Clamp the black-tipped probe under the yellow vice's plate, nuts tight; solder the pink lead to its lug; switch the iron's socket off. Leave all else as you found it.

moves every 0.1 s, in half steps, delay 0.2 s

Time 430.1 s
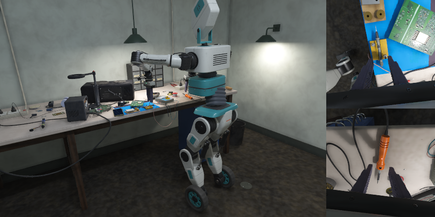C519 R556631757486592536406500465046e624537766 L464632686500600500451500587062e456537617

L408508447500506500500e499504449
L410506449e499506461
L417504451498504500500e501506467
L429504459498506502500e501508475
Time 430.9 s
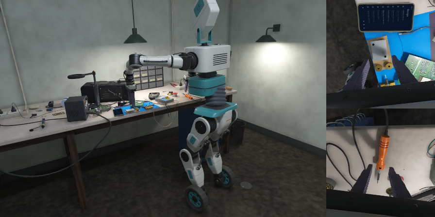C519 R556631757486592536406500465046e624537766 L430635667501600501458500591064e455540601

L493500497
hold
hold
L500524502
L500546502
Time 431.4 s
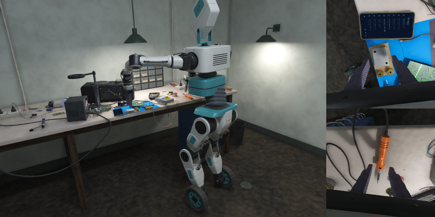C519 R556631757486592536406500465046e624537766 L428635665501600500458500591064e455540601

L500548500
L498534500500500502460
L500518500500500502460
L500508500500500500460
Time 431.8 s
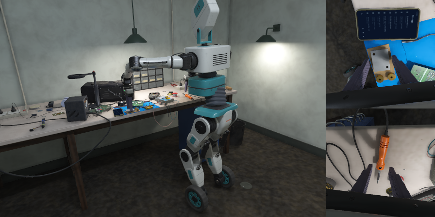C519 R556631757486592536406500465046e624537766 L427644666500600500458500591064e455544603

L500502500
L500500500500500500460
L500498500500500500490
L500498500500500500490
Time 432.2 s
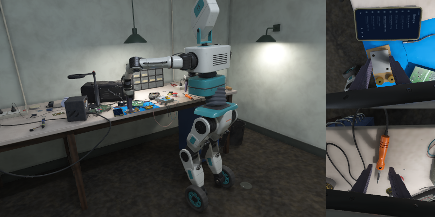C519 R556631757486592536406500465046e624537766 L428645666500600500458500591047e455545604

L500500500500500500490
L500500500
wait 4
L500480500
L502460502
L523454513500498500500
L547460526500496500500e501474504
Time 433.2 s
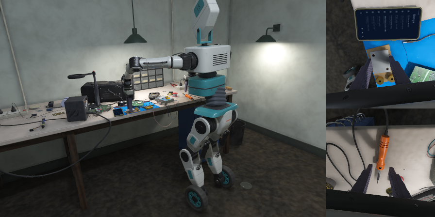C519 R556631757486592536406500465046e624537766 L427642666500600500458500591047e455543602

L570476539500494500500
L587494548500494498500
L590504551500494498500
L585504548500492498500
